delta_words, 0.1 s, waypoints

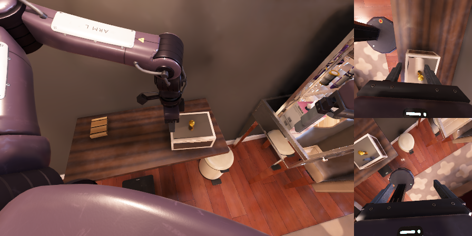R 341 274 159, 3 100 2, 96 -2 -27, 110. L -18 462 312, 0 100 0, -9 0 100, 60. Base. Head 17 53. Camera 1522, 1 81 58, 100 -1 0

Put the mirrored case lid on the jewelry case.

done
